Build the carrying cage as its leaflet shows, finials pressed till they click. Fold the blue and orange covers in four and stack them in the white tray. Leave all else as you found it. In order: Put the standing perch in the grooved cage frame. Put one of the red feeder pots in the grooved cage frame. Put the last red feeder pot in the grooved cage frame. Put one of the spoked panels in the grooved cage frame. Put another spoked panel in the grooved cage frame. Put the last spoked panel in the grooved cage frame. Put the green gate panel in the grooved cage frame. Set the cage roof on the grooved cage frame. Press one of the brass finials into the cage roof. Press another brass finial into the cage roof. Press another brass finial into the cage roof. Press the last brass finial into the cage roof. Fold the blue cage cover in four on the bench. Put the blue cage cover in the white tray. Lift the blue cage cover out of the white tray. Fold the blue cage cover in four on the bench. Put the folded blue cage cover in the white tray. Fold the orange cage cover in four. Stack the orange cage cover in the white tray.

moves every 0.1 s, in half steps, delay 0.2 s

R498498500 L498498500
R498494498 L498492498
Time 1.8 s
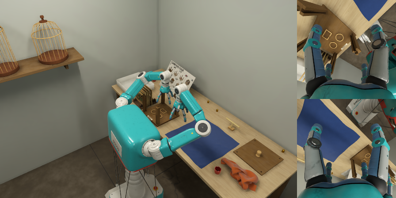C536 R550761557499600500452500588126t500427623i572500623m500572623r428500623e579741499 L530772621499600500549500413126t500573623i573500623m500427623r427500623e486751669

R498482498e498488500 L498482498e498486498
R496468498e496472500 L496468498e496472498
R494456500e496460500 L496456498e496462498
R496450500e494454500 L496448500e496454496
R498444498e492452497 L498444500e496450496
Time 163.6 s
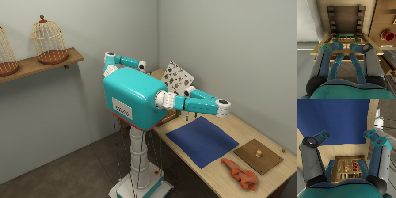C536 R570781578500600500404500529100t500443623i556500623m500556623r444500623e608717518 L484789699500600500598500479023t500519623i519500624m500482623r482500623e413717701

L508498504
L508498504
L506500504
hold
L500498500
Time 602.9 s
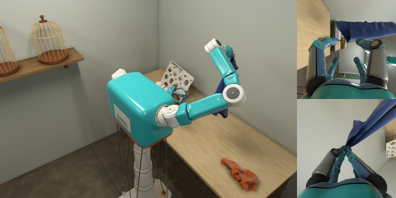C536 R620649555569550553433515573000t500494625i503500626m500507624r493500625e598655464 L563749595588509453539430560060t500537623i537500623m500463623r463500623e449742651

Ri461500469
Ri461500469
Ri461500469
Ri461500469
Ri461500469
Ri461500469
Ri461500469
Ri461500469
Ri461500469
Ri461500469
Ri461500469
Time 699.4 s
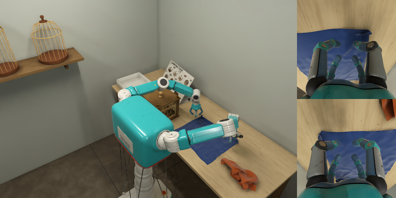C536 R645814545509599506403507523042t500472623i528500623m500528623r472500623e607726485 L597814620512599507522490597042t500528623i527500623m500472623r472500623e522736621

R484498497500498500500 L480496495500498500500 B508498493
R480498495 L476496492 B511498492
R478498499500498500500 L472496494500498500500 B512498493
R474496506500496500500 L464496500500496500500 B513497494
R471496508500494500500 L460498499500494500500 B514497493
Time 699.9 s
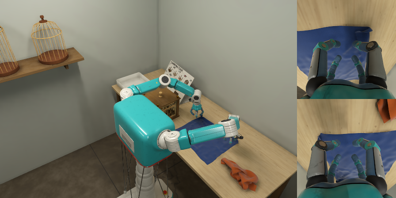C536 R645814542509599506403507525042t500472623i528500623m500528623r472500623e609724483 L599814618512599507524490597042t500528623i527500623m500472623r472500623e526731627

R476498506 L464496498 B514496493
R478498505500496500500 L466498498500496500500 B512496494
R480496507500496500500 L470496502500496500500 B510495497
R483494509500496500500 L474496502500496500500 B508495498
R492496507 L484496503 B505495499
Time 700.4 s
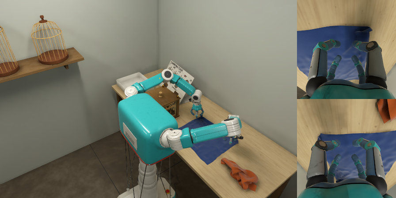C536 R645814542509599506403507524042t500472623i528500623m500528623r472500623e612722483 L598814619512599507523490597042t500528623i527500623m500472623r472500623e531724635

R496498506500498500500 L492498501
R498498504 L494496502
hold
hold
hold
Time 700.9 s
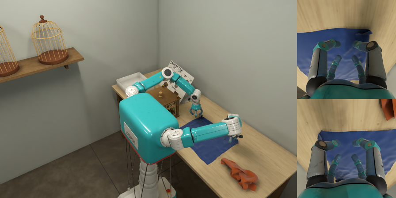C536 R645814545509599506403507523042t500472623i528500623m500528623r472500623e613723485 L597814620512599507522490597042t500528623i527500623m500472623r472500623e531723637

R494514500498500502500 L496516498498500504500 B500500500
R490532501496500506500 L494532498496500508500
R490540503496500508500 L494540498493498510500
R490540503496500508500 L494540498496498508500
R490538501496500506500 L492538496496500508500
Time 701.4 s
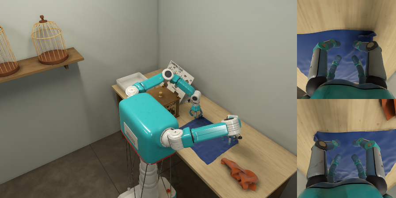C536 R643820545505600504403504523042t500472623i528500623m500528623r472500623e614727487 L596820620507600505522494597042t500528623i527500623m500472623r472500623e533729636

R490538501498500504500 L492536496496500508500
R492538501498500504500 L496536498496500508500
R494536502498500504500 L496534498496500506500
R496522500 L496522498
hold
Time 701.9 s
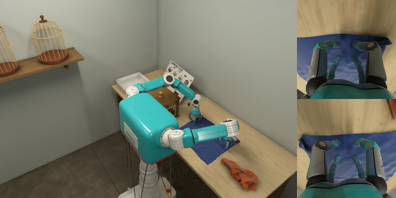C536 R641831545500600500403500523042t500472623i528500623m500528623r472500623e615735491 L595830619500600500522500597042t500528623i527500623m500472623r472500623e535739635

hold
hold
hold
hold
hold
